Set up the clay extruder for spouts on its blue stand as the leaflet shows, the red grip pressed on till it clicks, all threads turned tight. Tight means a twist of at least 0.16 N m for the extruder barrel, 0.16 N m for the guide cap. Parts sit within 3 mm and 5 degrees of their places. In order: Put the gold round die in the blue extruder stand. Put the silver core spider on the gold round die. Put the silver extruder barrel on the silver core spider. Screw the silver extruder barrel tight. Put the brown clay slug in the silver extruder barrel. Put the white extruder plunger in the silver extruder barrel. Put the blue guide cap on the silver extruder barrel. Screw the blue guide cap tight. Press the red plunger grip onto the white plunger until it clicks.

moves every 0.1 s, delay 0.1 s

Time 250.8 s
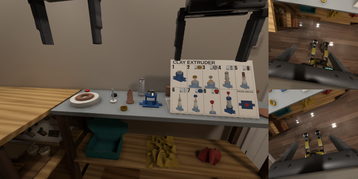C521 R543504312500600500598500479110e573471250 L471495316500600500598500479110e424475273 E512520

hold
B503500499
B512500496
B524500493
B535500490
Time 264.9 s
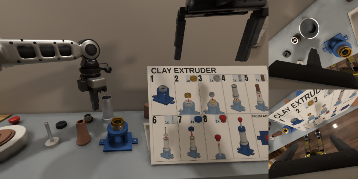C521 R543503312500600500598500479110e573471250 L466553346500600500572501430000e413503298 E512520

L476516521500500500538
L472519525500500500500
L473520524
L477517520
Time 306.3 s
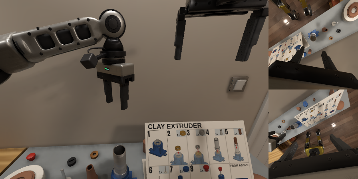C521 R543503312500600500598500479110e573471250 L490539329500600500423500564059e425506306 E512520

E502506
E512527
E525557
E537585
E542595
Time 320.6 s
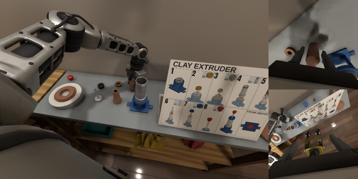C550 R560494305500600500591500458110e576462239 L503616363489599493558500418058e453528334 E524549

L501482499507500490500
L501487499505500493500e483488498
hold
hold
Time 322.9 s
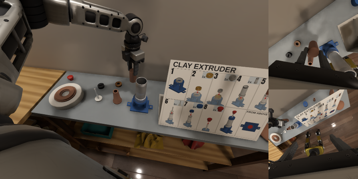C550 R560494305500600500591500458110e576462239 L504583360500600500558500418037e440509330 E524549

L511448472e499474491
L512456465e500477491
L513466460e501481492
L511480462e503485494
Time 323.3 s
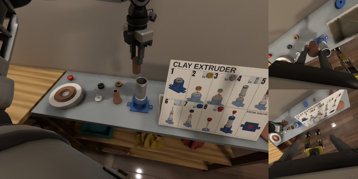C550 R560494305500600500591500458110e576462239 L509561346500600500558500418037e440499326 E524549

L509491469
L506500479
L504505489
L502505496
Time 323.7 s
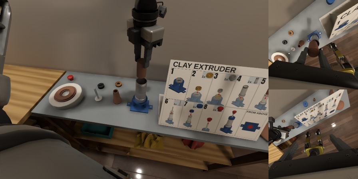C550 R560494305500600500591500458110e576462239 L512558335500600500558500418037e441496325 E524549

hold
hold
L500499500
L500500500
L500506500
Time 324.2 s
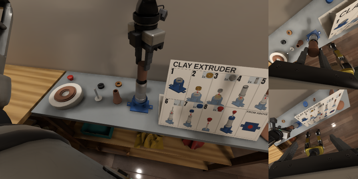C550 R560494305500600500591500458110e576462239 L512559334500600500558500418037e441496325 E524549

L499513499
L499517499
L500517500
L500517500500501500500
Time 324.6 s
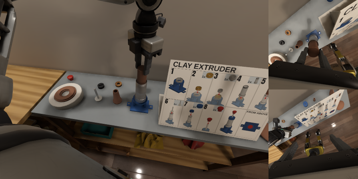C550 R560494305500600500591500458110e576462239 L512565334500600500558500418037e441498326 E524549

L500517500
L500517500e502504502
L500516500
L500514500
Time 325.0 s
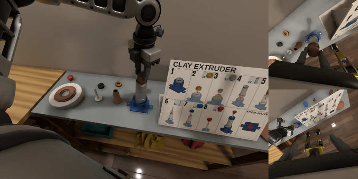C550 R560494305500600500591500458110e576462239 L512573334500600500557500418037e442501328 E524549

L500511500
L500506499
hold
hold
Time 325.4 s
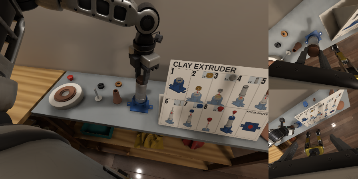C550 R560494305500600500591500458110e576462239 L512577334500600500557500418037e443503328 E524549

hold
L500500501500500500512
hold
hold
hold
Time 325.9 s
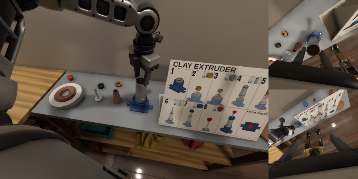C550 R560494305500600500591500458110e576462239 L512577334500600500557500418049e443503329 E524549

L499497500500500500485
L498492500
L492491500
L482495500500499500500
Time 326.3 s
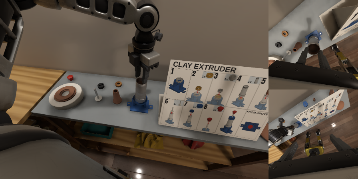C550 R560494305500600500591500458110e576462239 L511574334500600500557500418034e441503328 E524549

L470500502
L459505504e461506490
L452511506e455509486
L449517508e455516484
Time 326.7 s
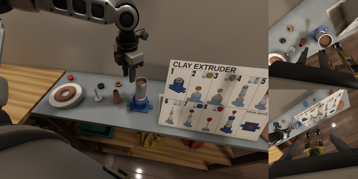C550 R560494305500600500591500458110e576462239 L494577336500600500558500418034e425505324 E524549

L449521510
L450522512e458528480
L450522513
L450521513
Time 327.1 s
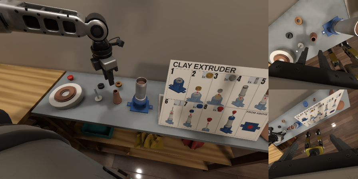C550 R560494305500600500591500458110e576462239 L472586341500600500557500418034e406517315 E524549

L455521512e471524476
L463521510
L474521507
L486519504
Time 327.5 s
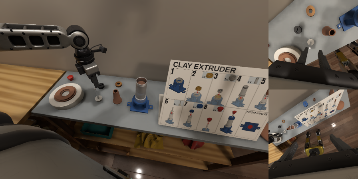C550 R560494305500600500591500458110e576462239 L456595346500600500558500418034e397525307 E524549

L494513502
L499506501
hold
hold
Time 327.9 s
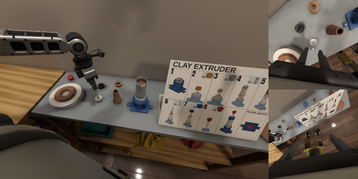C550 R560494305500600500591500458110e576462239 L454599346500600500558500418034e397525307 E524549

hold
L500510500
L500520500
L499525500
L500524500
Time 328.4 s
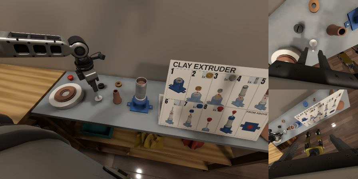C550 R560494305500600500591500458110e576462239 L454603346500600500558500418034e398526308 E524549

L500519500
L500513500
L500506500
hold
